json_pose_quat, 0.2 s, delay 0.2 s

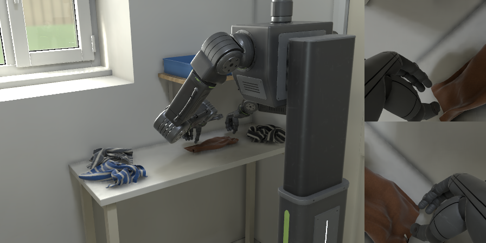R 523 -191 857, 16 0 -99, 99 0 16, 24, tips 13 22 104, 18 58 105, 3 59 105, -11 59 103, -23 61 91. L 521 23 857, 15 -1 -99, -99 0 -15, 24, tips 13 -22 104, 17 -58 105, 4 -60 105, -10 -59 102, -23 -61 92. Base. Camera -828 902 1420, 82 -50 -29, -53 -85 -3
{"right": {"position": [0.523, -0.191, 0.857], "rotation": [0.054, 0.705, 0.705, 0.056], "gripper": 0.024, "thumb": [0.013, 0.022, 0.104], "index": [0.018, 0.058, 0.105], "middle": [0.003, 0.059, 0.105], "ring": [-0.011, 0.059, 0.103], "little": [-0.023, 0.061, 0.091]}, "left": {"position": [0.521, 0.023, 0.857], "rotation": [0.048, -0.706, 0.705, -0.059], "gripper": 0.024, "thumb": [0.013, -0.022, 0.104], "index": [0.017, -0.058, 0.105], "middle": [0.004, -0.060, 0.105], "ring": [-0.010, -0.059, 0.102], "little": [-0.023, -0.061, 0.092]}, "base": [0.000, 0.000, 0.000]}

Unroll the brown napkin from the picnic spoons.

{"right": {"position": [0.527, -0.192, 0.861], "rotation": [0.060, 0.704, 0.705, 0.062], "gripper": 0.026, "thumb": [0.013, 0.020, 0.104], "index": [0.018, 0.059, 0.106]}, "left": {"position": [0.526, 0.024, 0.862], "rotation": [0.055, -0.705, 0.704, -0.066], "gripper": 0.026, "thumb": [0.013, -0.020, 0.105], "middle": [0.004, -0.059, 0.105]}}
